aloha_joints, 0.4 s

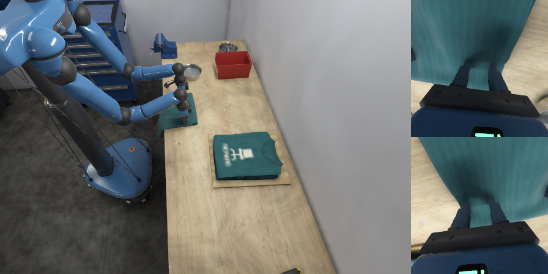R joints -11 19 88 4 -102 14, 555 -106 904, 7 8 -99, 2 100 8, 43. L joints -15 21 85 4 -101 15, 558 71 904, 7 -8 -99, 2 100 -8, 42. Torso joints 735. Base. Camera 511 -1022 1991, 11 57 -81, 99 -15 3
[-0.266, 0.371, 1.478, 0.065, -1.764, 0.262, 0.45, -0.197, 0.335, 1.531, 0.065, -1.779, 0.241, 0.45, 0.735, 0.000, 0.000, 0.000]

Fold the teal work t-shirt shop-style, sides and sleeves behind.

[-0.254, 0.439, 1.367, 0.067, -1.721, 0.248, 0.45, -0.185, 0.400, 1.425, 0.069, -1.739, 0.228, 0.45, 0.734, 0.000, 0.000, 0.000]
